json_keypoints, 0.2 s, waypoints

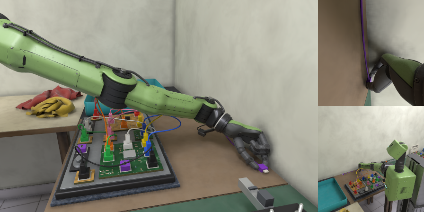R 142 -866 11, -76 -33 -56, 38 -93 4, 6, tips 14 30 124, 16 59 124, 7 43 69, -10 41 62. Base. Camera -405 -666 359, 94 15 -32, 15 -99 -1
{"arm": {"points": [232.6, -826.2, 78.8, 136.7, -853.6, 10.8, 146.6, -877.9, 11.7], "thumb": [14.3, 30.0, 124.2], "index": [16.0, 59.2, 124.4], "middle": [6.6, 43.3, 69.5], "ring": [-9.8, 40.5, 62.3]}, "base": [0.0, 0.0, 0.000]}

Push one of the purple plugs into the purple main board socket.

{"arm": {"points": [237.9, -823.1, 80.0, 141.9, -854.4, 14.5, 149.4, -872.9, 15.4], "thumb": [17.3, 48.5, 118.4], "index": [18.6, 44.0, 118.6], "middle": [6.7, 43.5, 64.4], "ring": [-9.8, 41.5, 57.3]}, "base": [-0.1, 0.0, 0.001]}
